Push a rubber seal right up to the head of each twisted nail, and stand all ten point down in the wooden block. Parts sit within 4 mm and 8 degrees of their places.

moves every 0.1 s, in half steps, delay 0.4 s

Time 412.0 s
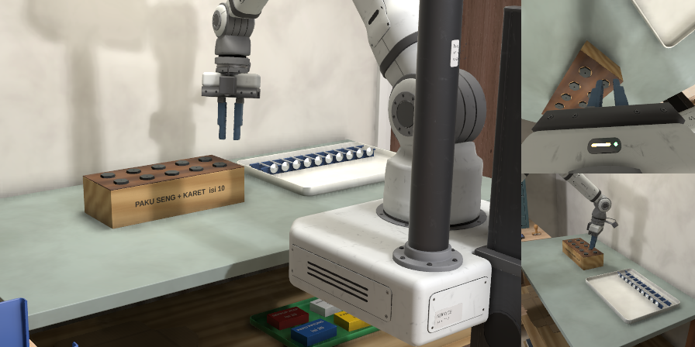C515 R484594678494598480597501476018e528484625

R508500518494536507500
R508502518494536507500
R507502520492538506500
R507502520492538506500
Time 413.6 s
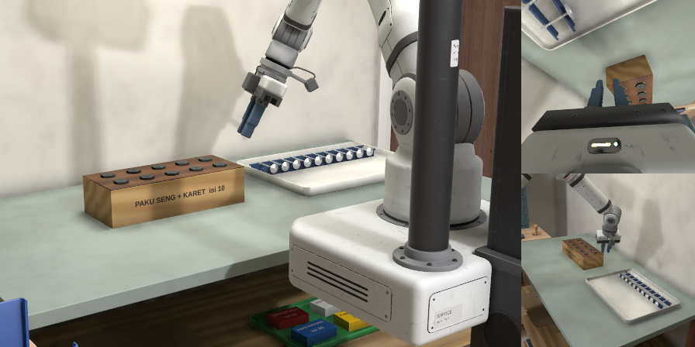C515 R490596696454588490522501402018e541486633

R511504523504536509500
R510504525502536509500
R510504525502536509500
R510504525502536509500
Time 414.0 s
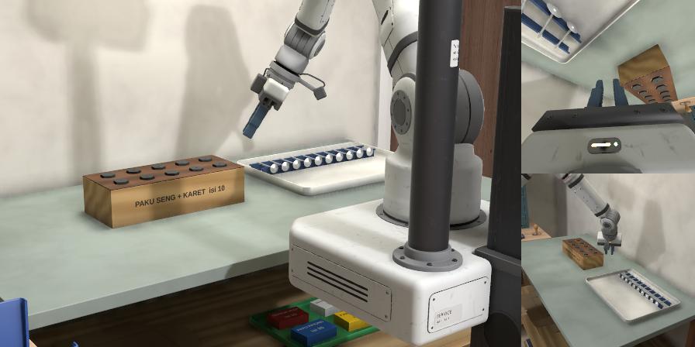C515 R492597701447585503494500400018e543485632

R511506523504538509500
R513506524504538507500
R513506524506536508500
R511506523506536508500
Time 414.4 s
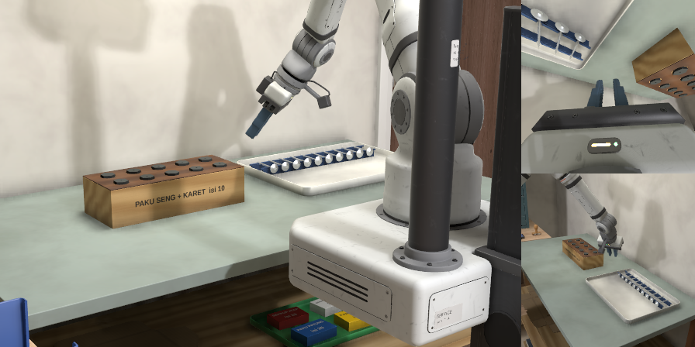C515 R495598707445581519467500405018e545484632

R511510523507536506500
R511512523507536506500
R513512522506538508500
R514514520506536508500
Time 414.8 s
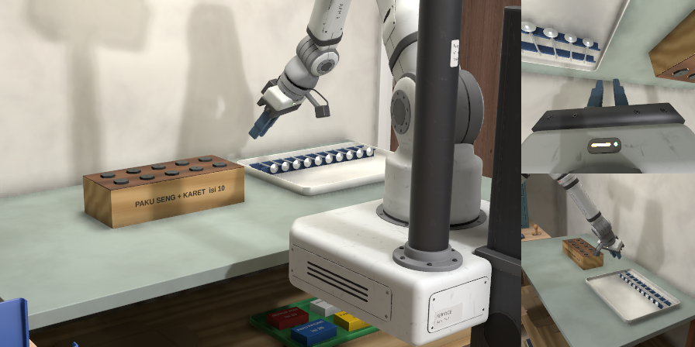C515 R497599712447576537443501418018e544484631

R514526520505524503500
R512540519502512500500
R509544515
R504538507
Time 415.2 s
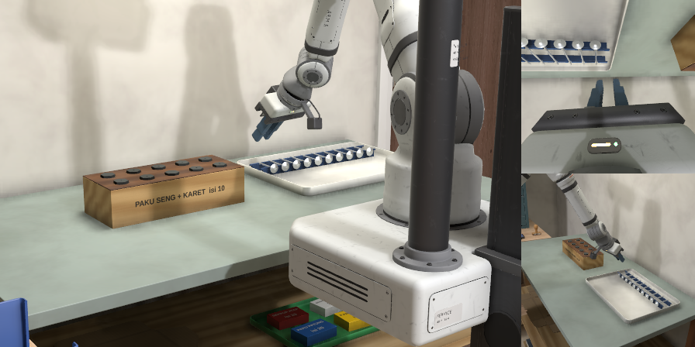C515 R500602717456572554423500437018e542485632

R501520502
hold
hold
hold
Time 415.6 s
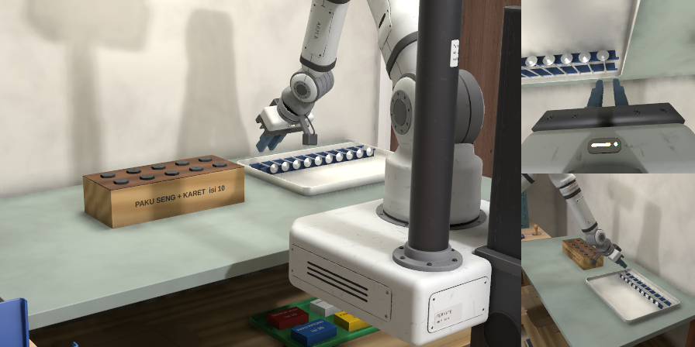C515 R502610720460571558418500443018e540491638

R500500500
R500502502
R499516506500502502500
R500532508
R500534506500502500500
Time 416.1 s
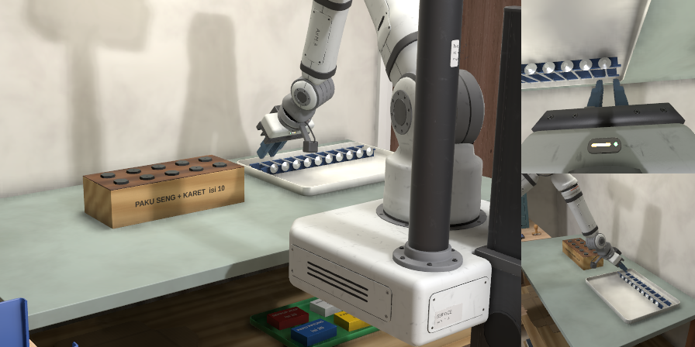C515 R502612720460571558418500443018e540492638

R499524504
R498514500
R500508500
hold
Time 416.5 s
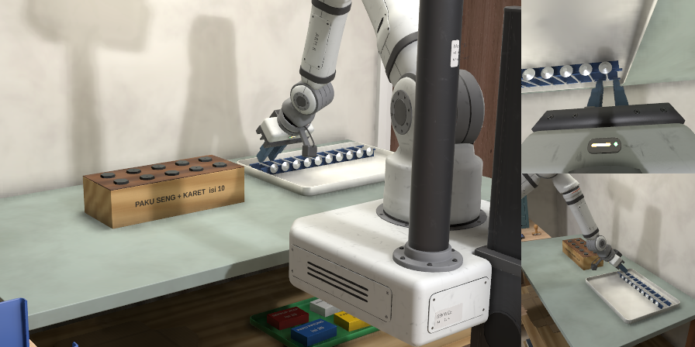C515 R502617721460571558417500444018e539496641

hold
R500500498500500500482
hold
hold
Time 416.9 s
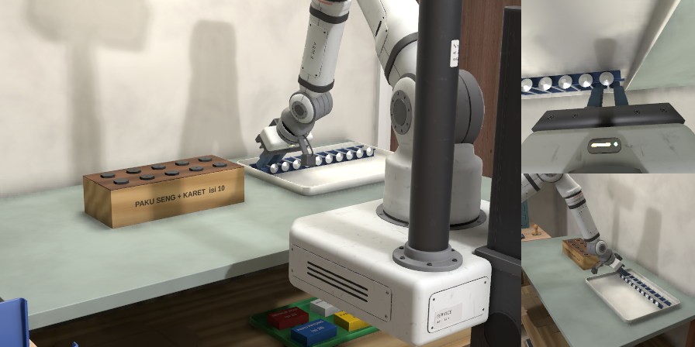C515 R502619722461571559417500444018e539497643

hold
hold
hold
R500486500
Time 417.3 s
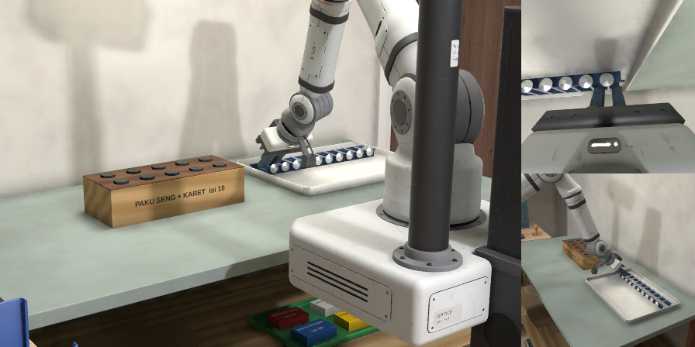C515 R502620722461571559417500444004e539497643

R500472500500498500500
R499468498495488497500
R497472495490478491500
R499476496488474489500
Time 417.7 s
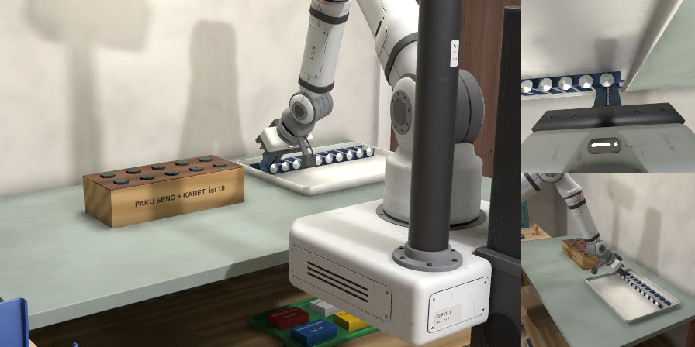C515 R502619722461571559417500444002e539497642

R499476496490474489500
R500478494490474489500
R500476494489474487500
R501474494487472486500
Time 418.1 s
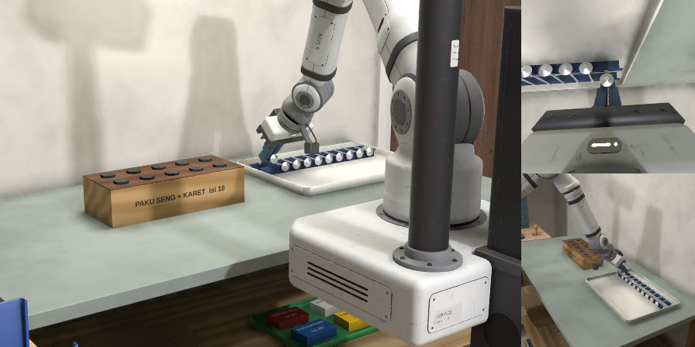C515 R501613721458575551423500436002e542492639

R502472492487470484500
R504472491489468485500
R502472490490468483500
R502472492492468482500
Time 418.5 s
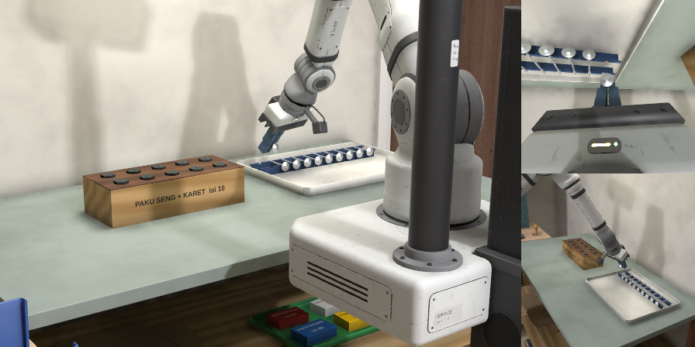C515 R501608720456582537437501422002e544490638

R500472492493468480500
R497472487494468482500
R496472484494468482500
R496472484494468482500
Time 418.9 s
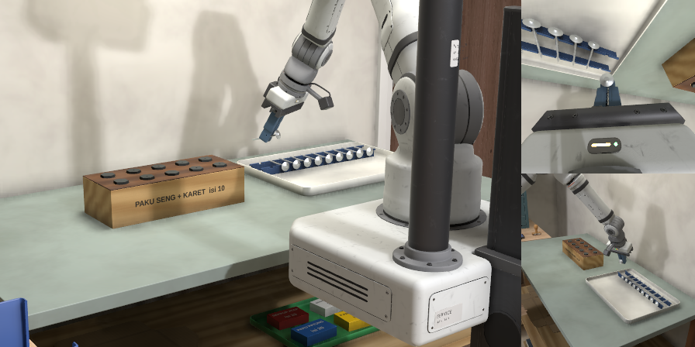C515 R502602718460589520457501410002e544490637

R494474484495470480500
R492478482499470481500
R489480479501468482500
R487484476501468480500
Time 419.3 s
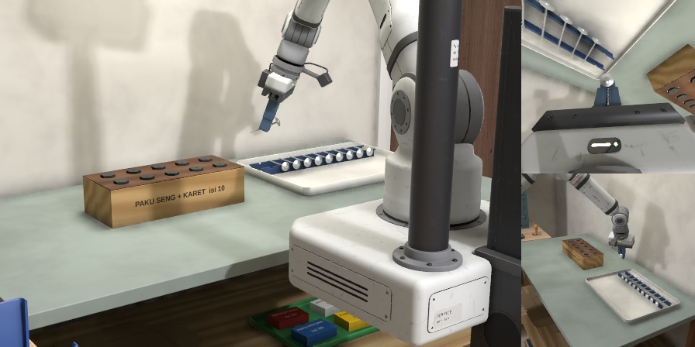C515 R501596716470595507480501402002e541489636

R487488478501468480500
R485490478502468482500
R485492476502468482500
R486494474503468480500
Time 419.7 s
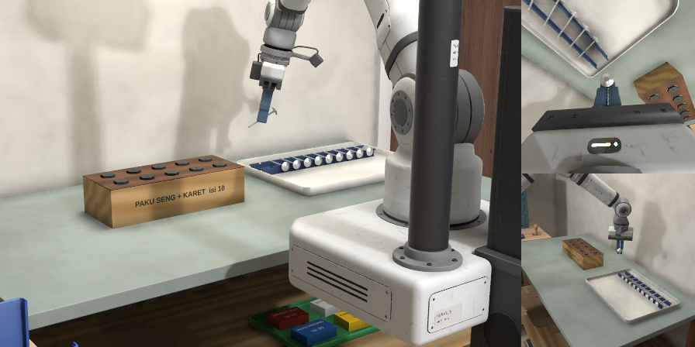C515 R499591712483598501504501400002e537488634

R485498476505470481500
R485498478508470484500
R485498478510468484500
R483498477510468484500
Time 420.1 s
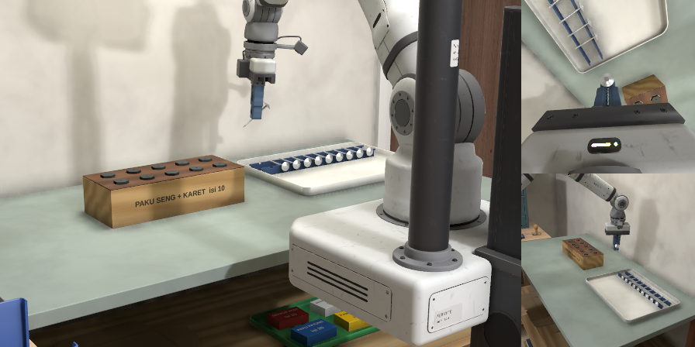C515 R496589706497600500528501404002e532488631

R483500479508468484500
R483498479510468484500
R483498479512468484500
R483498479512470486500
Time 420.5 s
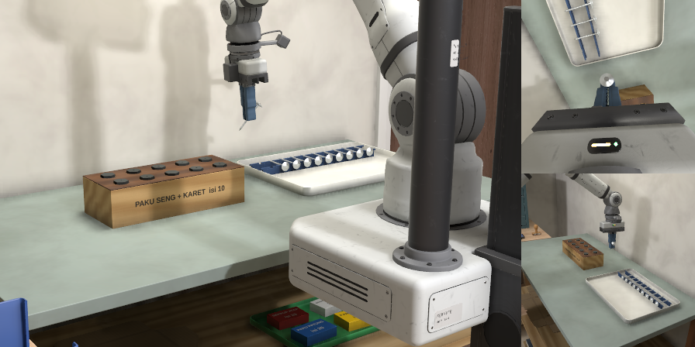C515 R493589702510599507550502413002e527485626

R482498481514470487500
R482498481516468487500
R481496479515468489500
R481498479515468489500
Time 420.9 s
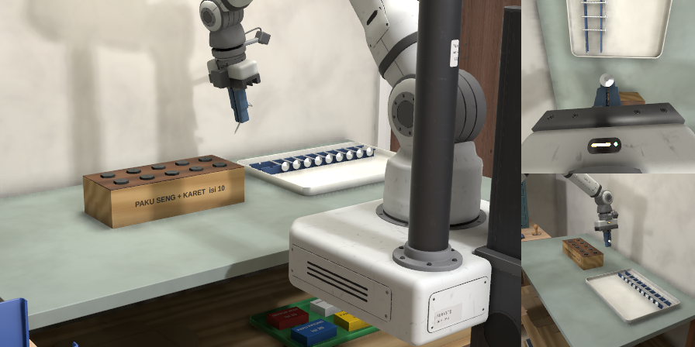C515 R489588697518597519569501428002e524483621

R480498481517470490500
R478498480517470490500
R478496480517468492500
R478496482518468494500
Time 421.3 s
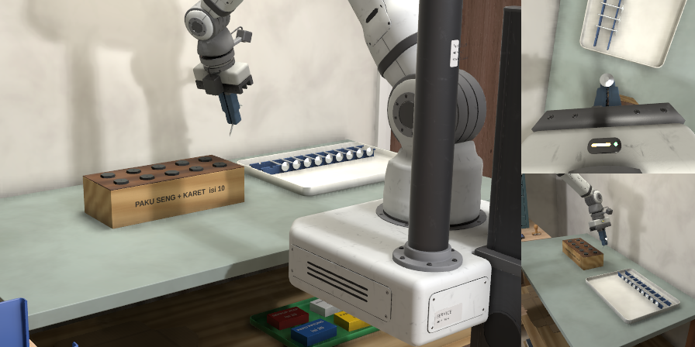C515 R484588693521592534584501446002e521480614

R478496482519468497500
R476498480519468499500
R476498480519470499500
R476498480519470499500
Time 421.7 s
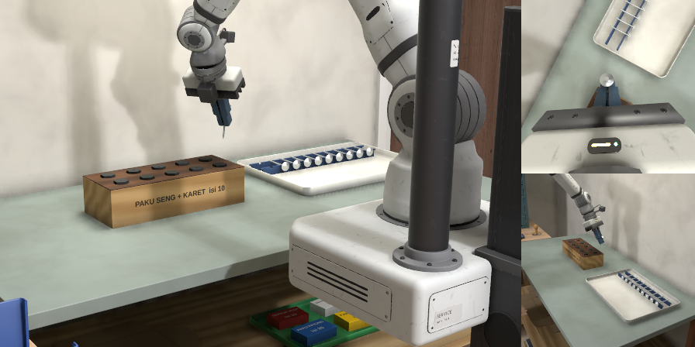C515 R480588689517585550595500467002e520477608

R476504480517472498500
R478512482515476498500
R484524488509484498500
R493530494
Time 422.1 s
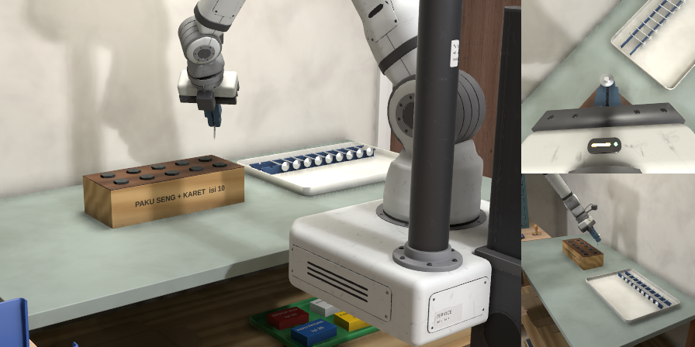C515 R475587684505576564599502490002e520475603

R499522498
R500508498
hold
hold
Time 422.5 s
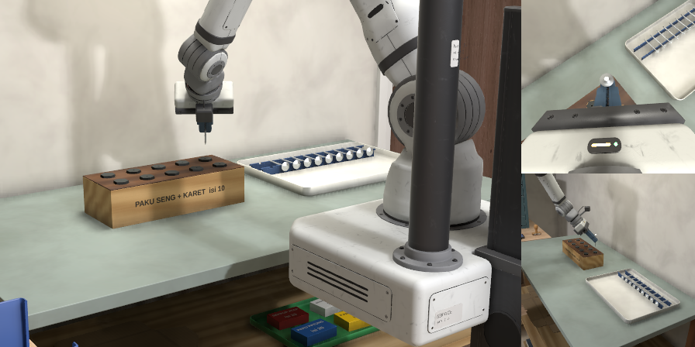C515 R471591681496571571600501505002e517477603

hold
hold
R500506502
R499514504
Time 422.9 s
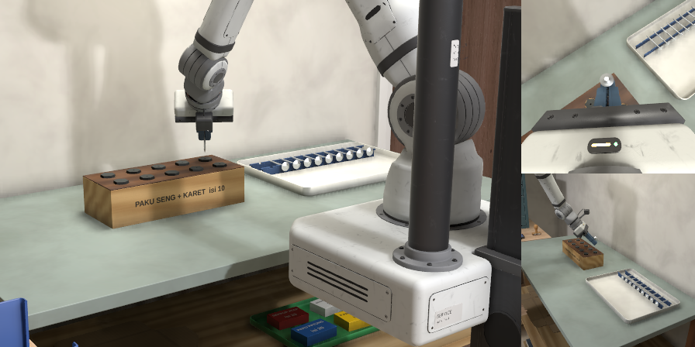C515 R471593681496571571600501505002e517477604

hold
R501504502
R502504500
R500510500
R500510498
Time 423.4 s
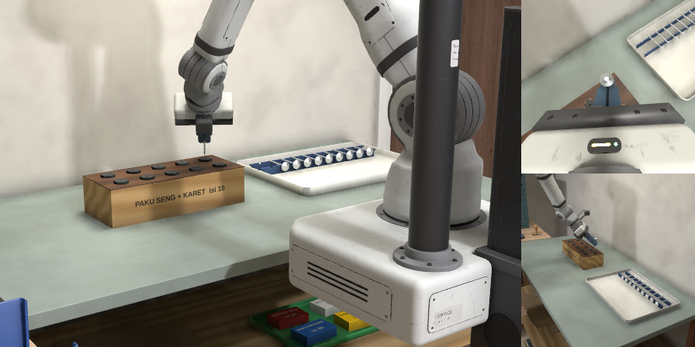C515 R470595681496571571600500505002e515478605

R500506498
R500506498
R500508500
R500512500498500500500
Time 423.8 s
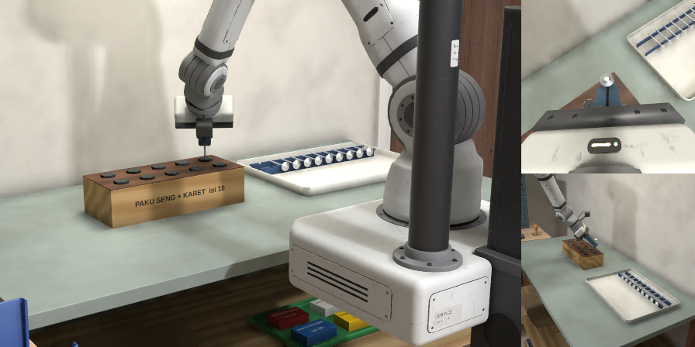C515 R470597681496571571600500505002e515479606

R500514502
hold
hold
hold
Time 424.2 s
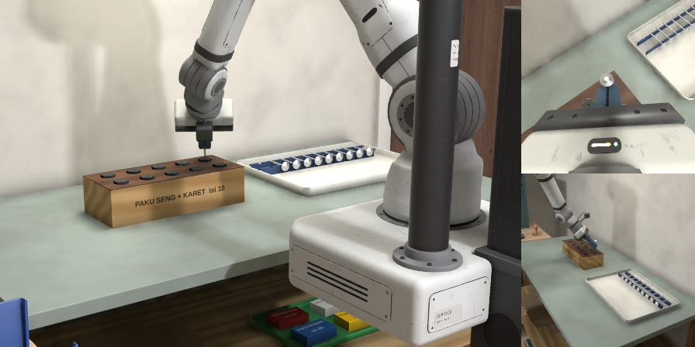C515 R470598681496571571600501505002e514480606

hold
hold
hold
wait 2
R500508500
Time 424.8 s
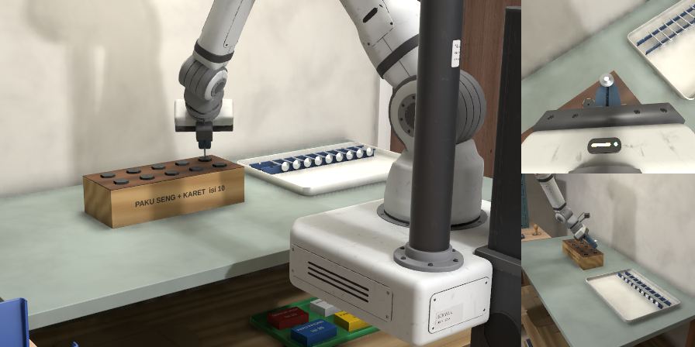C515 R470598681496570571600501505002e514480606

R500502498500500500500
R500500498
R500498498
hold
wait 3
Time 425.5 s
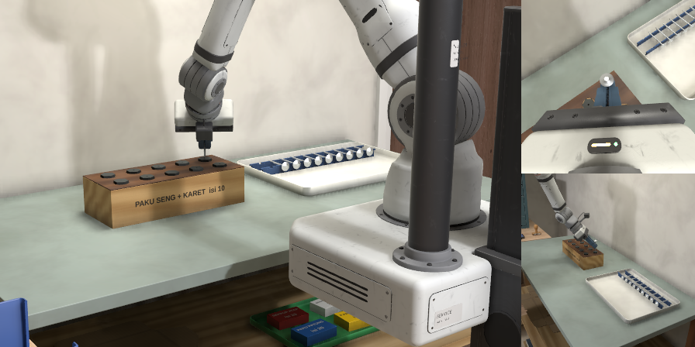C515 R470598681496570571600500505002e514480606

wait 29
R505500503
R509500506
hold
hold
R503498503
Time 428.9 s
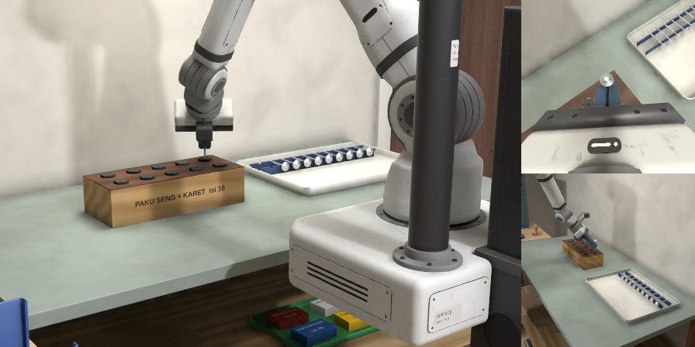C515 R471597681496570571600500505002e514480606

R503496503
hold
R502498500
R499500498
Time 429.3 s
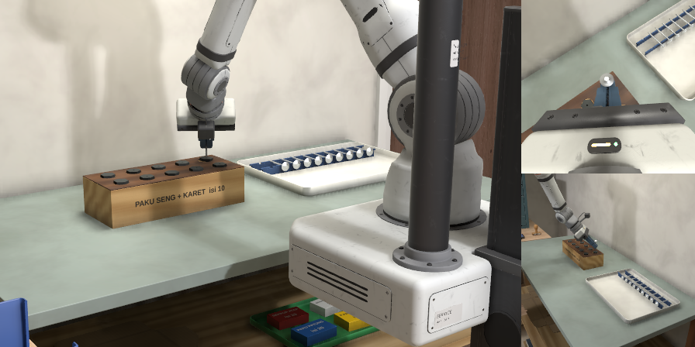C515 R471597682496571571600501505002e515479606

R497500497
R495500497
R495500497
hold
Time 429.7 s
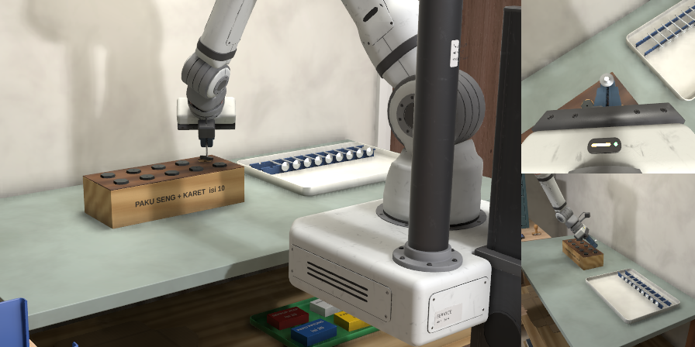C515 R471597682496570571600501505002e515479606

hold
hold
R500488500
R501476496
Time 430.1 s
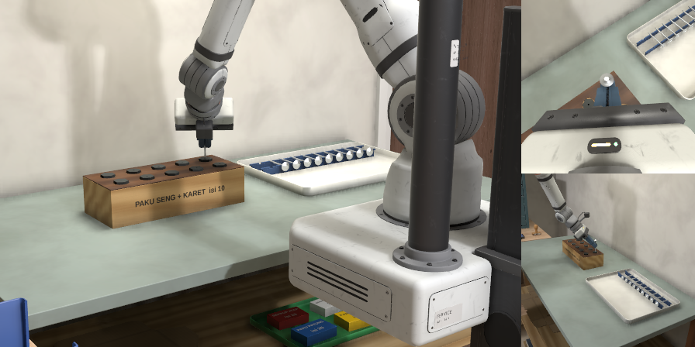C515 R471597681496570571600501505002e514479606

R510474484
R520480470
R532490456
R535498449
R526508463
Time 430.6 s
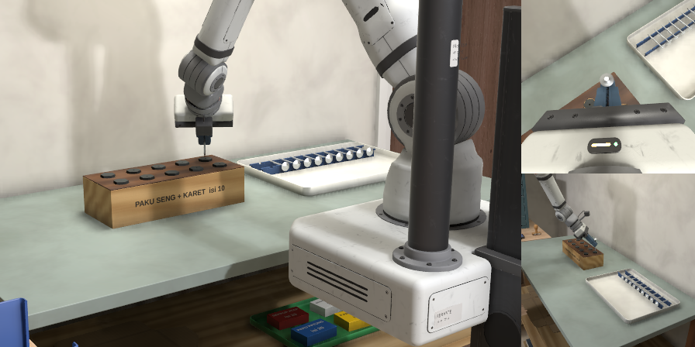C515 R471594680496570571600501505002e517477603

R513516483
R503514495498500500500
hold
hold
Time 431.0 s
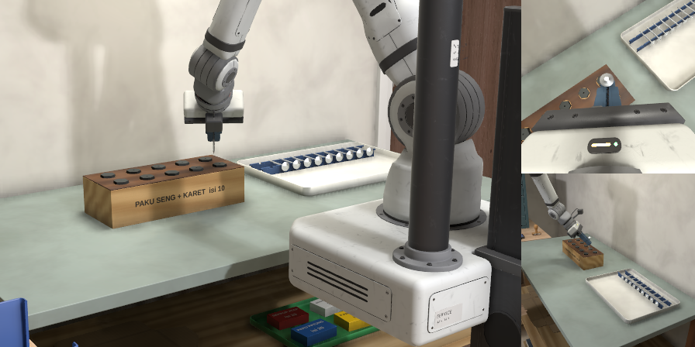C515 R477592671496570571600501505002e520473599

hold
R501502502
R503504503501500502500
R504510501
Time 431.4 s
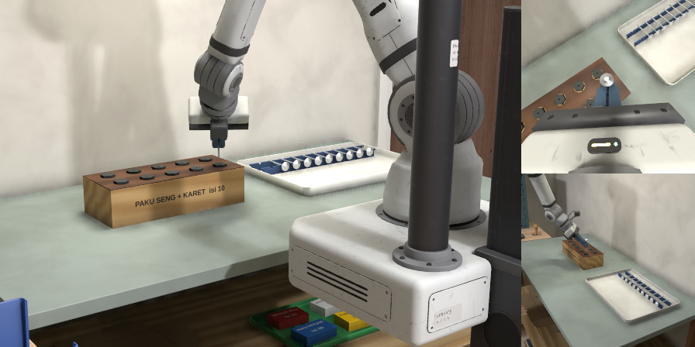C515 R478594670496571571600501505002e519473599

R500514500
R500514500
R500512500498500500500
R500512500
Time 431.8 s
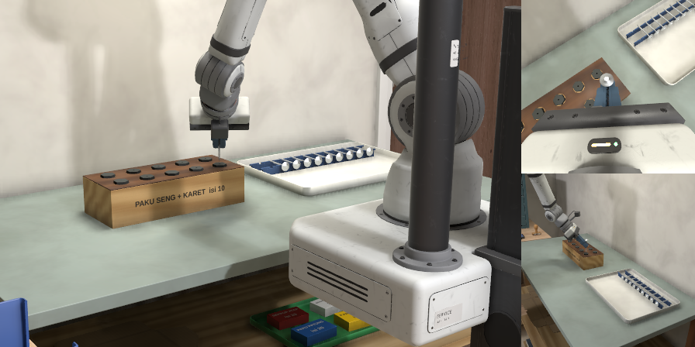C515 R478595670495570571600502505002e519474600

R500514502498500500500
hold
hold
hold
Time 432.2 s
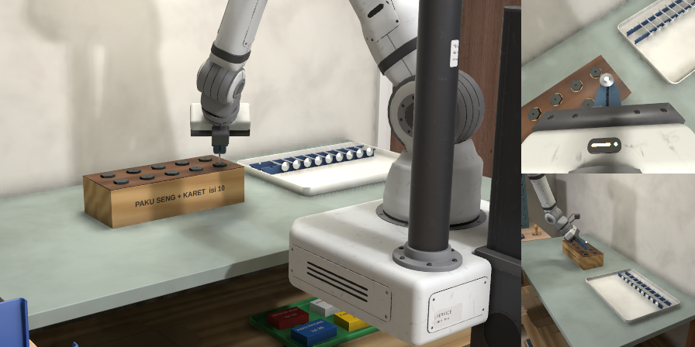C515 R478598670495571571600501505002e518475601

hold
hold
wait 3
R500508502
R500504500498500500500
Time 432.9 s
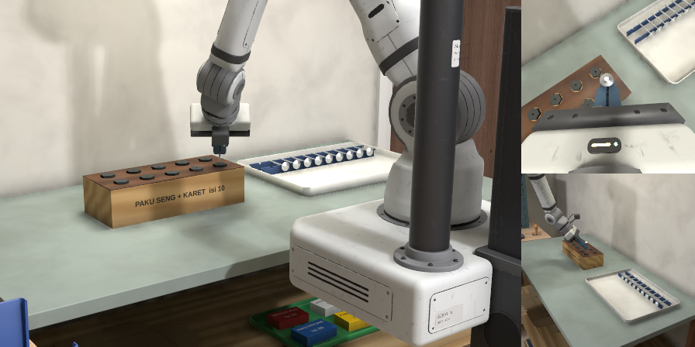C515 R478598670495570571600502505002e517475601

R500500500500500500500
hold
R500498500
hold
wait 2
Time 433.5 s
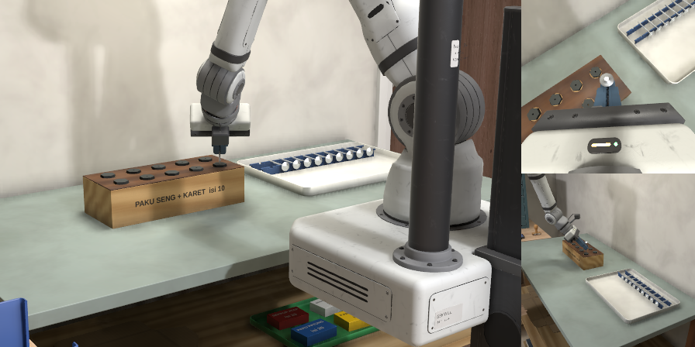C515 R478598670496570571600501505002e518475601

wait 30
R495500497
R491500494
R493500494
hold
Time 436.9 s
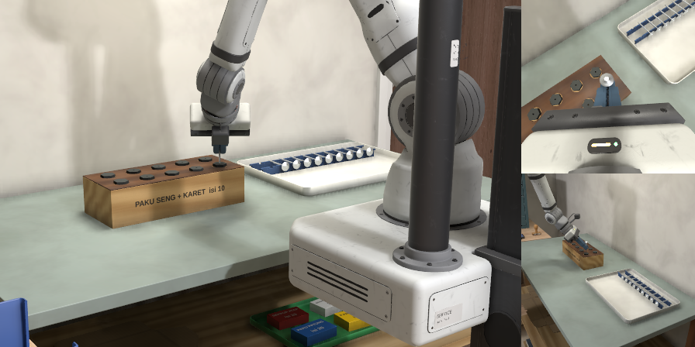C515 R478597670495571571600501505002e518475601

R497498497
R497496497
hold
R499498498
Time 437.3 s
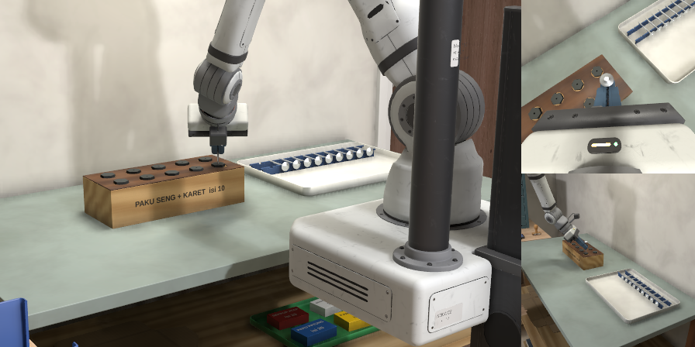C515 R478597670496570571600501505002e517475600

R502500500
R505502503
R507500504
R505498503
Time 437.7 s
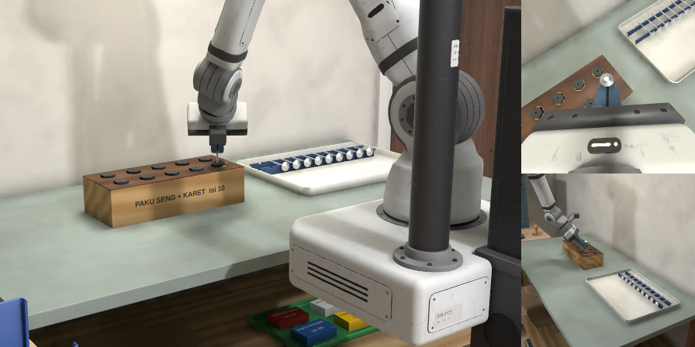C515 R477597669496570571600501505002e517475600

hold
hold
R500488500
R499478498
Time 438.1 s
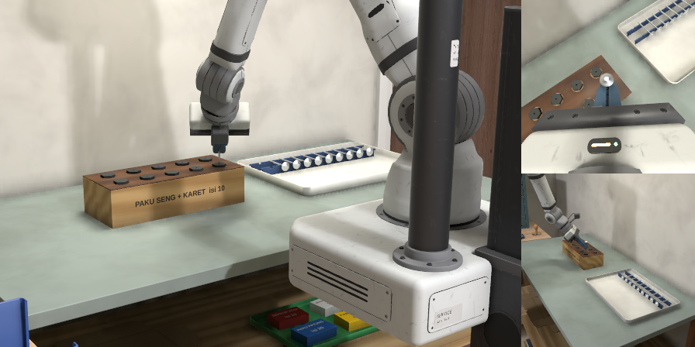C515 R478597670495571571600501505002e518475600

R486474488
R472480481
R456488470
R449498465
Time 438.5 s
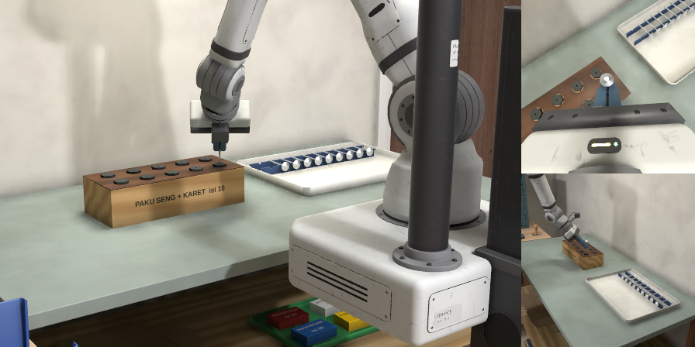C515 R478595670495570571600501505002e520473599

R461510474
R481516487
R495512497
hold
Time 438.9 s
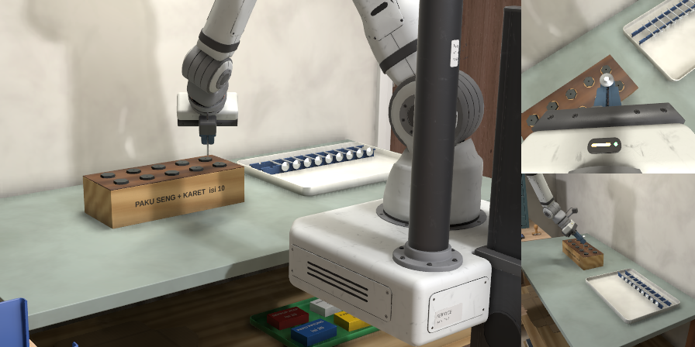C515 R470592664496571571600501505002e517473595

hold
hold
hold
hold
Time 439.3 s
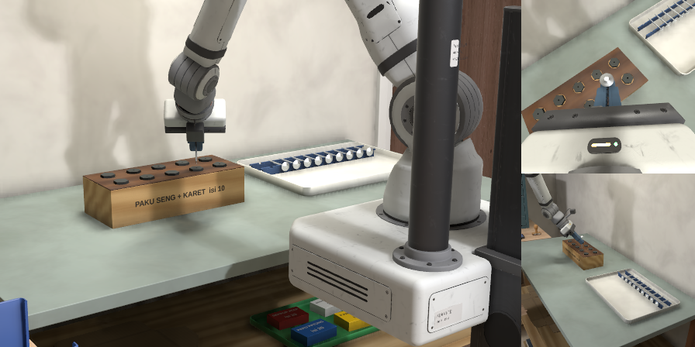C515 R467594662496571571600501505002e514475595

R500504500
R500506500
R500510500
R502514500
R502514500
R502514500498500500500
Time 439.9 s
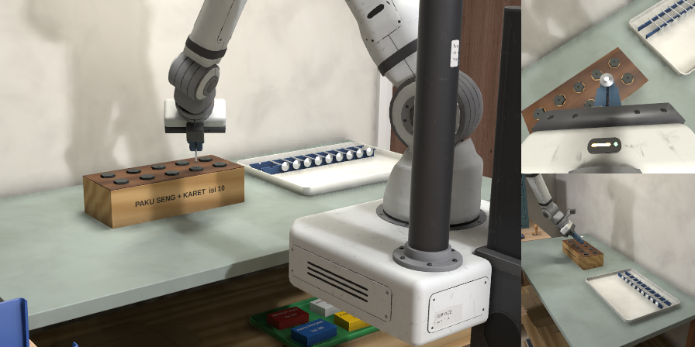C515 R467595662495571571600501505002e514475595

R502512500
R501514502498500500500
R501516502
hold
